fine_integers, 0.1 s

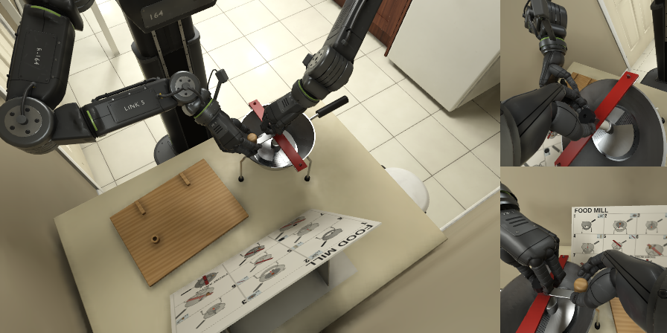R 460 -7 183, 16 65 -75, 97 -24 0, 29, tips 13 19 105, 20 60 106, 5 60 105, -9 34 55, -18 33 50. L 459 64 183, 1 2 -100, 27 96 2, 21, tips 13 -23 104, 21 -57 106, 5 -56 105, -8 -34 49, -18 -34 44. Base. Camera 827 -235 857, -41 24 -88, 53 85 -1
45958,-701,18294,-20338,-15948,-7725,2873,1274,1856,10470,2016,6010,10569,495,5969,10539,-870,3381,5503,-1828,3268,5002,45937,6410,18256,4286,31078,299,2062,1337,-2297,10432,2066,-5675,10561,526,-5563,10488,-842,-3413,4939,-1805,-3411,4443,0,0,0

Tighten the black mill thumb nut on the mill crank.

45993,-707,18284,-20332,-15953,-7721,2853,1250,1866,10459,2014,6015,10568,493,5974,10536,-875,3377,5508,-1804,3266,5005,45804,6227,18339,11663,29218,-46,566,1360,-3690,10059,1896,-4647,10277,516,-4941,10279,-849,-3467,4853,-1803,-3506,4272,5,6,5
